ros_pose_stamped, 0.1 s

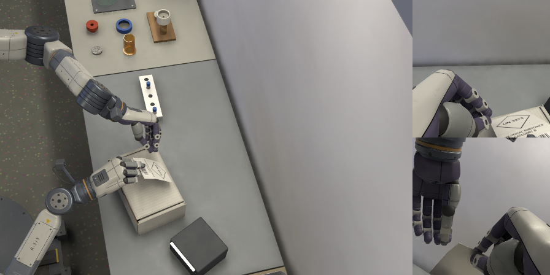R 597 -165 189, 85 18 -50, 49 10 86, 0, tips 15 40 124, 17 51 126, 6 44 66, -10 41 59, -22 41 54. L 642 -105 178, 16 -55 -82, -96 -28 0, 0, tips 15 -41 124, 21 -51 126, 4 -50 125, -12 -51 122, -28 -53 109. Camera 488 -866 1503, 20 49 -85, 97 -25 8
right_pose: {position: {x: 0.5965, y: -0.1651, z: 0.1889}, orientation: {x: 0.547, y: 0.672, z: 0.387, w: 0.314}}
right_gripper: {position: 0.0000}
right_thumb: {thumb_x: 0.0154, thumb_y: 0.0398, thumb_z: 0.1238}
right_index: {index_x: 0.0166, index_y: 0.0514, index_z: 0.1256}
right_middle: {middle_x: 0.0063, middle_y: 0.0444, middle_z: 0.0665}
right_ring: {ring_x: -0.0098, ring_y: 0.0412, ring_z: 0.0593}
right_little: {little_x: -0.0215, little_y: 0.0411, little_z: 0.0538}
left_pose: {position: {x: 0.6425, y: -0.1045, z: 0.1777}, orientation: {x: 0.762, y: -0.573, z: 0.240, w: 0.182}}
left_gripper: {position: 0.0000}
left_thumb: {thumb_x: 0.0146, thumb_y: -0.0413, thumb_z: 0.1238}
left_index: {index_x: 0.0210, index_y: -0.0513, index_z: 0.1256}
left_middle: {middle_x: 0.0041, middle_y: -0.0502, middle_z: 0.1247}
left_ring: {ring_x: -0.0123, ring_y: -0.0510, ring_z: 0.1218}
left_little: {little_x: -0.0275, little_y: -0.0526, little_z: 0.1095}

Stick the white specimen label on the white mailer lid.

right_pose: {position: {x: 0.5963, y: -0.1621, z: 0.1881}, orientation: {x: 0.545, y: 0.673, z: 0.387, w: 0.317}}
right_thumb: {thumb_x: 0.0169, thumb_y: 0.0440, thumb_z: 0.1227}
right_index: {index_x: 0.0180, index_y: 0.0456, index_z: 0.1233}
right_middle: {middle_x: 0.0063, middle_y: 0.0445, middle_z: 0.0665}
right_ring: {ring_x: -0.0099, ring_y: 0.0413, ring_z: 0.0597}
right_little: {little_x: -0.0209, little_y: 0.0408, little_z: 0.0541}
left_pose: {position: {x: 0.6424, y: -0.1047, z: 0.1778}, orientation: {x: 0.762, y: -0.573, z: 0.241, w: 0.182}}
left_thumb: {thumb_x: 0.0155, thumb_y: -0.0451, thumb_z: 0.1226}
left_index: {index_x: 0.0206, index_y: -0.0483, index_z: 0.1245}
left_middle: {middle_x: 0.0041, middle_y: -0.0495, middle_z: 0.1247}
left_ring: {ring_x: -0.0123, ring_y: -0.0516, ring_z: 0.1218}
left_little: {little_x: -0.0276, little_y: -0.0525, little_z: 0.1095}
